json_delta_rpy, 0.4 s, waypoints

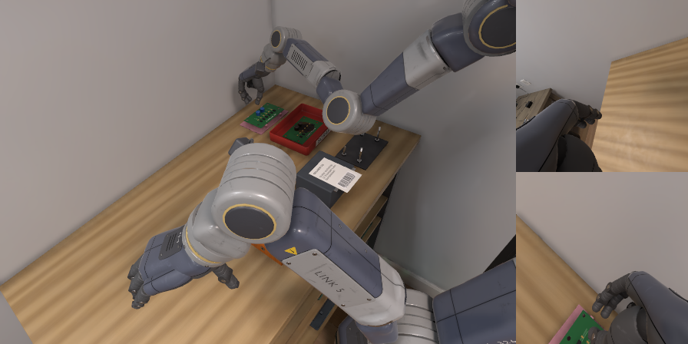R 547 -545 116, 2 0 -100, 91 -41 2, 18, tips 15 30 124, 24 64 126, 6 63 125, -10 41 66, -21 39 60. L 552 155 277, 0 0 -100, -100 0 0, 96, tips 15 12 123, 21 -106 124, 4 -106 125, -13 -107 122, -28 -104 102. Base. Camera 404 353 697, 12 -69 -71, -99 -8 -9

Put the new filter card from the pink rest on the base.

{"right": {"position": {"x": -8.5, "y": -64.9, "z": -42.4}, "rotation": {"roll": -0.1, "pitch": 0.9, "yaw": -10.5}, "grip": 0.25, "thumb": {"thumb_x": 0.0, "thumb_y": -2.5, "thumb_z": 0.0}, "index": {"index_x": -0.9, "index_y": 2.4, "index_z": 0.0}, "middle": {"middle_x": 0.0, "middle_y": 2.4, "middle_z": 0.0}, "ring": {"ring_x": -0.1, "ring_y": 0.1, "ring_z": -0.6}, "little": {"little_x": 0.4, "little_y": 0.0, "little_z": 0.0}}, "left": {"position": {"x": 0.7, "y": -1.3, "z": -0.3}, "rotation": {"roll": 0.1, "pitch": 0.1, "yaw": 0.0}}, "base": {"forward": 0.0, "left": 0.1, "turn_left": 0.0}}
